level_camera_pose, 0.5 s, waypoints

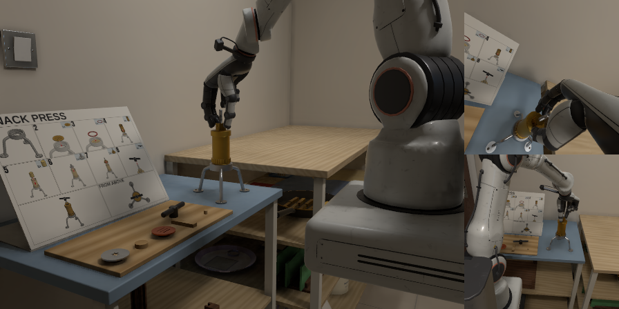R -33 102 1171, 1 100 1, -62 0 78, 36, tips 21 38 176, 34 95 178, 9 96 178, -14 57 93, -30 56 85. Base. Camera 324, 0 17 99, 100 0 0
R492526543501600501438500578036t500500500i500500500m500500500r500500500l500500500 B500500500

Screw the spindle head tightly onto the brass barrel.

R492526543501600501406500534036t500499501m500501500l501500500
